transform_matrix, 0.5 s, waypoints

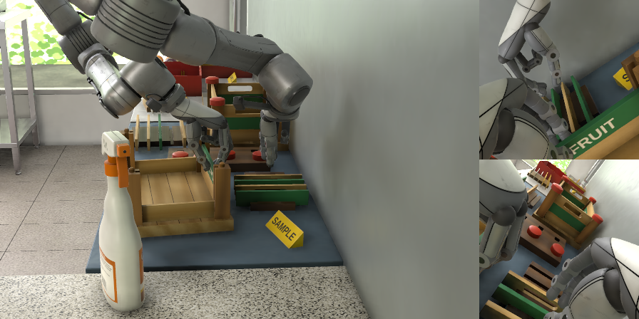R 640 -197 903, 3 13 -99, 26 96 13, 13, tips 16 36 134, 26 65 135, 7 65 135, -11 44 71. L 520 -172 889, 10 0 -99, -99 9 -10, 2, tips 17 -42 134, 26 -60 135, 7 -60 134, -11 -46 60. Base. Camera 229 -1400 1336, 26 91 -33, 96 -27 1
right matrix: -0.965 0.260 0.028 0.640 0.262 0.956 0.132 -0.197 0.008 0.135 -0.991 0.903; gripper: 0.013; thumb: 0.016 0.036 0.134; index: 0.026 0.065 0.135; middle: 0.007 0.065 0.135; ring: -0.011 0.044 0.071
left matrix: -0.087 -0.991 0.103 0.520 -0.996 0.087 -0.001 -0.172 -0.008 -0.103 -0.995 0.889; gripper: 0.002; thumb: 0.017 -0.042 0.134; index: 0.026 -0.060 0.135; middle: 0.007 -0.060 0.134; ring: -0.011 -0.046 0.060
base: 0.000 0.000 0.000

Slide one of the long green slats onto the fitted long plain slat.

right matrix: -0.976 0.214 0.035 0.649 0.217 0.961 0.169 -0.172 0.002 0.172 -0.985 0.877; thumb: 0.017 0.036 0.134; middle: 0.007 0.064 0.135
left matrix: -0.090 -0.991 0.099 0.520 -0.996 0.091 -0.001 -0.171 -0.008 -0.099 -0.995 0.888; gripper: 0.006; thumb: 0.017 -0.040 0.134; index: 0.026 -0.063 0.135; middle: 0.007 -0.063 0.135
